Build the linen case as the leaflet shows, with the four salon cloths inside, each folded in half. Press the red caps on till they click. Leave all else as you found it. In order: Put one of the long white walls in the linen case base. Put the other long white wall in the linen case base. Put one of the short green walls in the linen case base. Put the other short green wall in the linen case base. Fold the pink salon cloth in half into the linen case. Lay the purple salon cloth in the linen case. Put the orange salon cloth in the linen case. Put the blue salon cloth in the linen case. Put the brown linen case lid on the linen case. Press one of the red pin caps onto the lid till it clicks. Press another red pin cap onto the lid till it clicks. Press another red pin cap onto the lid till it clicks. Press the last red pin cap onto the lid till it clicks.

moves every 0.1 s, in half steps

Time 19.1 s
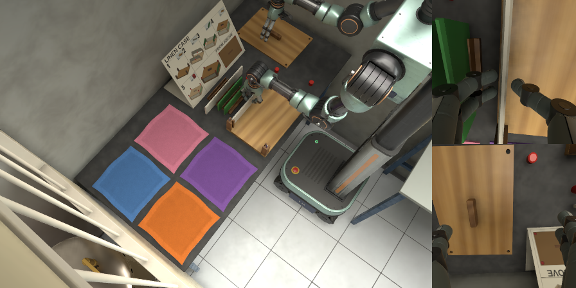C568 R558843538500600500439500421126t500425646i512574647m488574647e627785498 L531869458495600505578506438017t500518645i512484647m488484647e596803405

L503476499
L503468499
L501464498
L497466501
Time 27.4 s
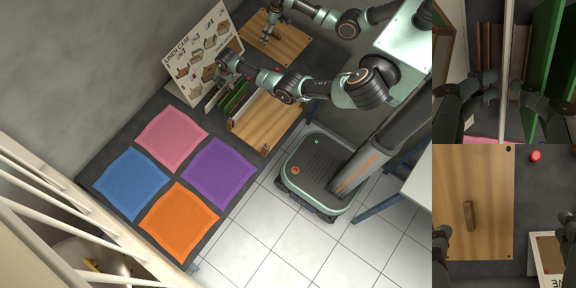C568 R558850538500600500439500421126t500425646i512574647m488574647e627792498 L500871475496600504579506439014t500516646i512485647m488485647e562789424

L491496482
L490498481
L490498481
L490496484
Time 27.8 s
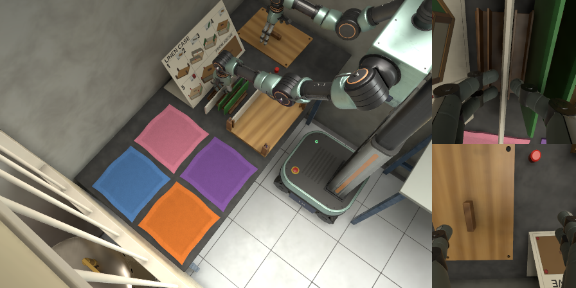C568 R558850538500600500439500421126t500425646i512574647m488574647e627792498 L497871471496600504579506439014t500516646i512485647m488485647e561789422

L495496488
hold
hold
hold
Lt500494500i500505500m500506500
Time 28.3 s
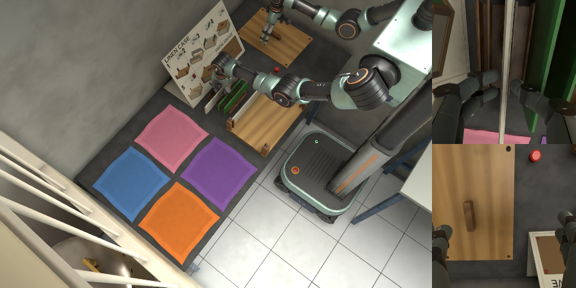C568 R558850538500600500439500421126t500425646i512574647m488574647e627792498 L496871470496600504579506439014t500516646i512485647m488485647e560789421

hold
Lt500494500i500506500m500506500
Li500506500m500506500
Lt500494497i500504498m500505498
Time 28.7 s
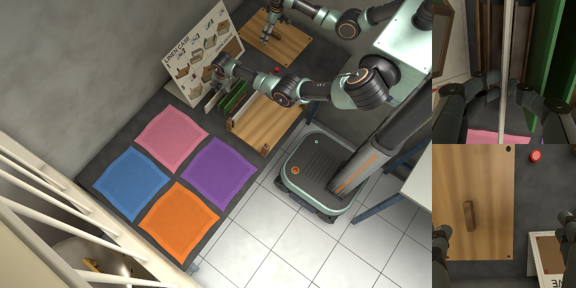C568 R558850538500600500439500421126t500425646i512574647m488574647e627792498 L496871470496600504579506439005t500512647i512490647m488490648e560789421

Lt500484492i500511494m500512494
Lt500475486i500517491m500518490
Lt500474484i500520490m500520489
Lt500474485m500520490
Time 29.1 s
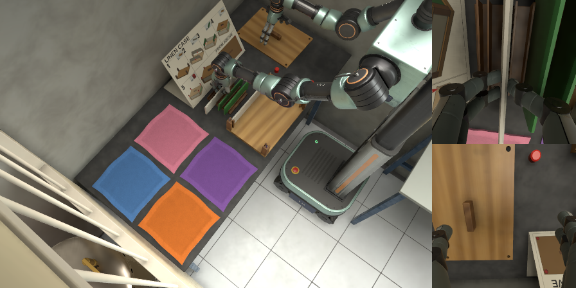C568 R558850538500600500439500421126t500425646i512574647m488574647e627792498 L496871470496600504579506439002t500510645i512491646m488491647e560789421

hold
Lt500475486
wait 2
L503492499
L503486499
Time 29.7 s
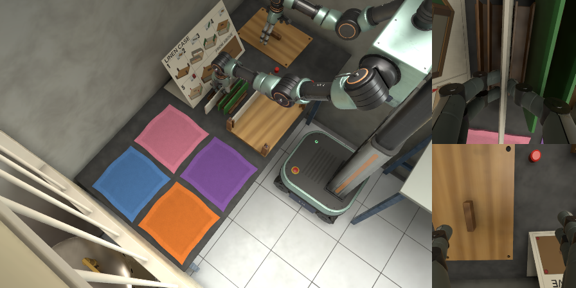C568 R558850538500600500439500421126t500425646i512574647m488574647e627792497 L496871470496600504579506439002t500510645i512491646m488491647e560789421

L504480497
L504474497
L504468497
L503462499
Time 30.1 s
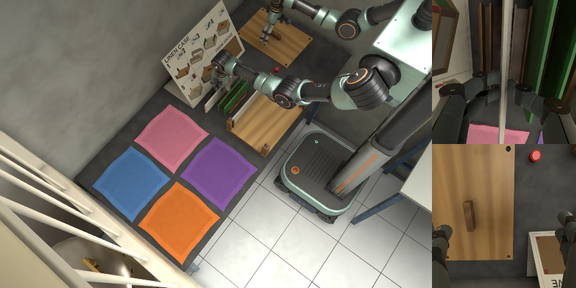C568 R558850538500600500439500421126t500425646i512574647m488574647e627792497 L497866470495600504579506439002t500510645i512491646m488491647e562791420

L503456499
L503452499
L503452499
L503448499
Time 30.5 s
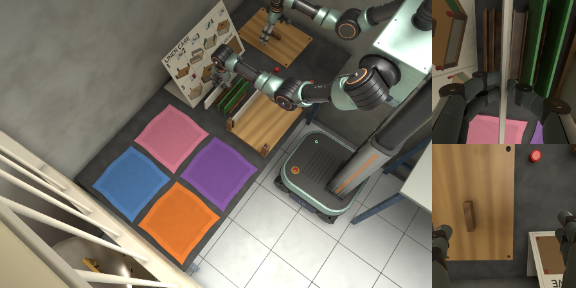C568 R558850538500600500439500421126t500425646i512574647m488574647e627792497 L497857470495600504579506439002t500510645i512491646m488491647e563792419

L504448497
L510450494
L523452485
L540452476
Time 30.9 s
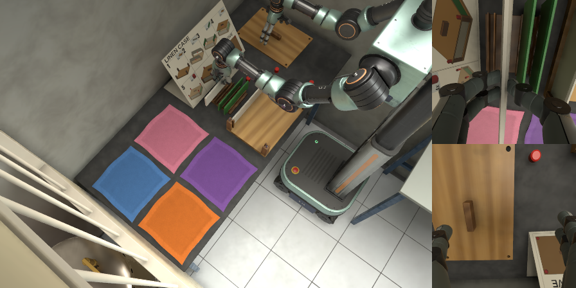C568 R558850538500600500439500421126t500425646i512574647m488574647e627792498 L498847469495600504579506439002t500510645i512491646m488491647e565794418

L553460467
L562472462
L566486460498502499500
L570494457
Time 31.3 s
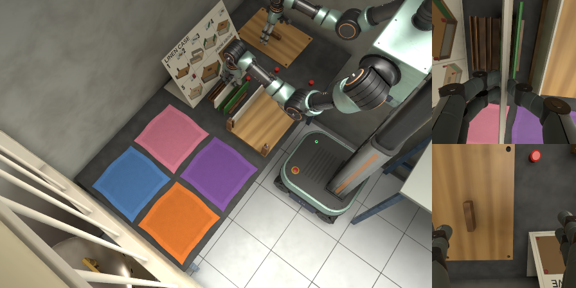C568 R558850538500600500439500421126t500425646i512574647m488574647e627792498 L510842461495600504579506439002t500510645i512491646m488491647e574802412

L571498454500502500500
L571500454500502500500
L571498454
L571498454
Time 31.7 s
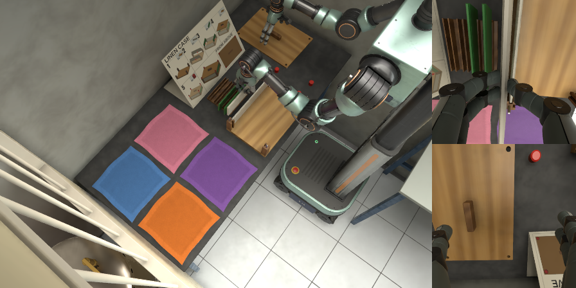C568 R558850538500600500439500421126t500425646i512574647m488574647e627792498 L524842452495600504578506438002t500510645i512491646m488491647e588808404

L571500454
L570504453
L568508452
L569510450
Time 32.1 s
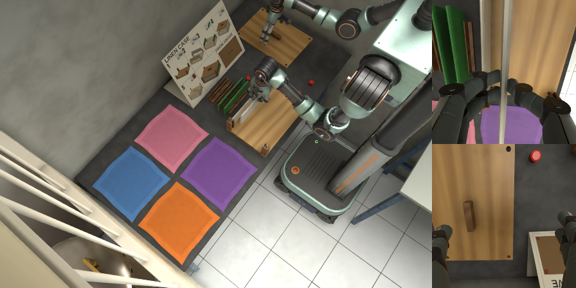C568 R558850538500600500439500421126t500425646i512574647m488574647e627792498 L538843443495600504578506438002t500510645i512491646m488491647e602811396

L566510451
L564510450
L564510450
L560510454
